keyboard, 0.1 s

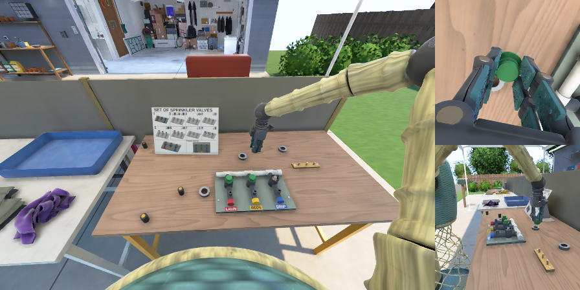R 224 569 636, 0 100 1, 6 1 -100, 28. Base. Head 0 41. Camera 666, 0 65 76, 100 0 0

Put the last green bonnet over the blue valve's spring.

> d8 r3 s21 x5
